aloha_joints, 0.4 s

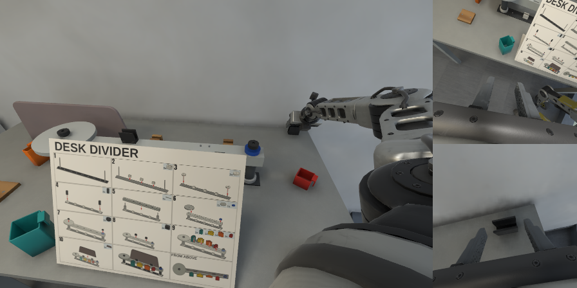R joints 62 79 -94 47 -90 24 25, 411 -782 805, 46 -49 -74, -73 -68 0, 68. L joints 118 91 -91 126 -73 76 -2, 377 293 1065, 44 -37 -82, -65 -76 0, 38. Torso joints 364. Base. Head -40 38. Camera 106 -56 1249, 60 -51 -62, -64 -76 0
[2.059, 1.580, -1.595, 2.197, -1.270, 1.333, -0.030, 0.35, 1.086, 1.382, -1.640, 0.824, -1.566, 0.412, 0.438, 0.61, 0.364, 0.000, 0.000, 0.000, -0.700, 0.664]

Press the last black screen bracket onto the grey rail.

[2.059, 1.580, -1.595, 2.196, -1.270, 1.333, -0.030, 0.35, 0.973, 1.206, -1.533, 0.509, -1.262, 0.409, 0.089, 0.61, 0.364, 0.000, 0.000, 0.000, -0.700, 0.664]
